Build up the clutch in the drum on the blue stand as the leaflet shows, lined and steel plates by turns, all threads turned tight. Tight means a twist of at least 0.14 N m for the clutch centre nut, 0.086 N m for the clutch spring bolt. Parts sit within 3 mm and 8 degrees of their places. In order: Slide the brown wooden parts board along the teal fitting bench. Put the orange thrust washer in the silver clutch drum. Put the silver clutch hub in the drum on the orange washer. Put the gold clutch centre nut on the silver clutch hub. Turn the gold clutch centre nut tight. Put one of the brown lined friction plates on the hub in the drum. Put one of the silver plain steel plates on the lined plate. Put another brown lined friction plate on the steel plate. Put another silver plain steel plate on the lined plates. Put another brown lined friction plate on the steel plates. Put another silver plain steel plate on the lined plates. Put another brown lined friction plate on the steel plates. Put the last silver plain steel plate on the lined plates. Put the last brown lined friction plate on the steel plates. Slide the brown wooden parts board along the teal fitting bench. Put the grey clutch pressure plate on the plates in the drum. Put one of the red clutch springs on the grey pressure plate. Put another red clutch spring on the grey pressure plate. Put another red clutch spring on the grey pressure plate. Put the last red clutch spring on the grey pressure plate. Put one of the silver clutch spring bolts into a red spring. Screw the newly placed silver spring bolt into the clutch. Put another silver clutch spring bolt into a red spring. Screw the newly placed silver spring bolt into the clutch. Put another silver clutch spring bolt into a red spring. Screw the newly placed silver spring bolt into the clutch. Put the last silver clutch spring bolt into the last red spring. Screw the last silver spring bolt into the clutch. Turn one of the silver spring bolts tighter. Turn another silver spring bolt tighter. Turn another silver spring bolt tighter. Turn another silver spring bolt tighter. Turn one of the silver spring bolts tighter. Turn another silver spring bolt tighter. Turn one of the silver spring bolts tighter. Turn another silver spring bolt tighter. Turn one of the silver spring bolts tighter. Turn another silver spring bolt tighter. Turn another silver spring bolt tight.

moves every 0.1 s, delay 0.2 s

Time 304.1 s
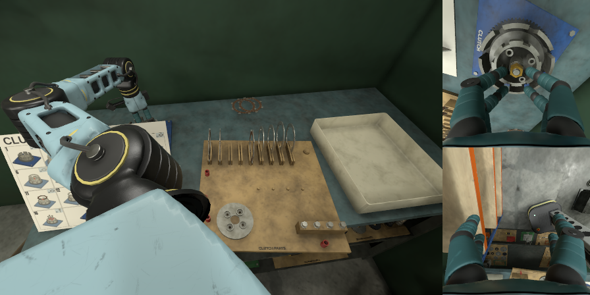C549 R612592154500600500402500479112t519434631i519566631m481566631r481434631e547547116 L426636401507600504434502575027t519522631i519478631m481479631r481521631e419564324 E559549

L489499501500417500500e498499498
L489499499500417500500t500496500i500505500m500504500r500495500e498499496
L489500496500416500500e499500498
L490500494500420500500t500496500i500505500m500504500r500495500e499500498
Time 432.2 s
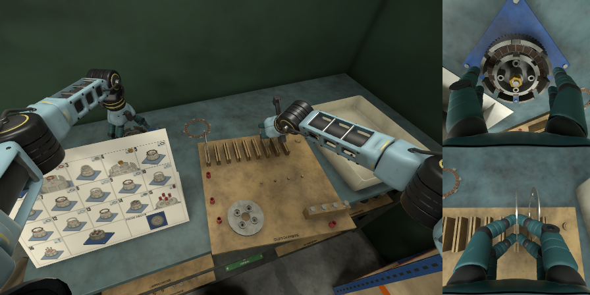C550 R542633384490581558599500517000t519495630i519506631m481506630r481495630e585569287 L417637382501600499546500589112t518566631i519434631m481434631r481566631e416566307 E510550

R500450488499502509500 L518449494499501498500
R500444473497506523500 L525443492498501497500
R500443457494510537500 L531439492497501496500
R500442444491513549500 L534439492497501496500
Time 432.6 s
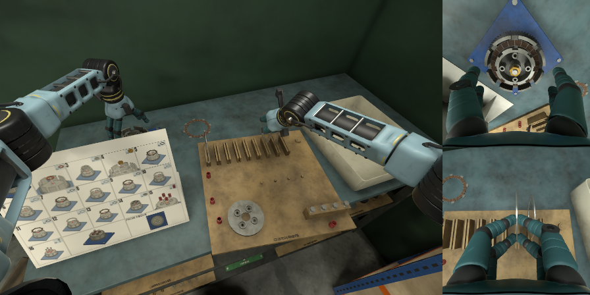C550 R542622382487581558599505516000t519495630i519506631m481506630r481495630e592564285 L420626382502600499547500588112t518566631i519434632m481434631r481566631e411561306 E510550

R499441437488513555500 L537440491497501496500
R498440434484512558500 L540443490497501495500
R494443436482511558500e533507460 L545448489496501494500e514479508
R482455450481508552500e526509461 L550456489496501493500
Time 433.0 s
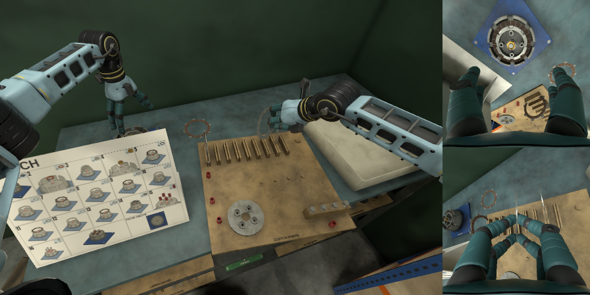C550 R541604366457571555586552501000t519495630i519506631m481506630r481495630e610565270 L430608380506600496548500588112t518566631i519434632m481434631r481566631e411554307 E510550

R469471467483506544500 L555464488495501493500
R459492490488503531500 L560473488495501492500
R455508508 L563481487495501492500
R458516516 L565489487495501491500
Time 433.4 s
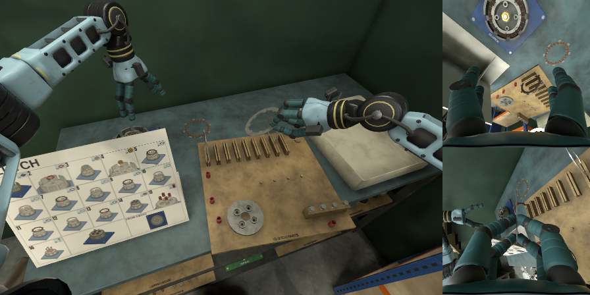C550 R534591352429550549548586481000t519495630i519506631m481506630r481495630e615568262 L446594377512599492549501587112t518566631i519434632m481434631r481566631e416550310 E510550

R465516516 L565494486495502491500
R477510510500501502500 L566497485495502491500
L567499485495502491500
L568500485495501491500
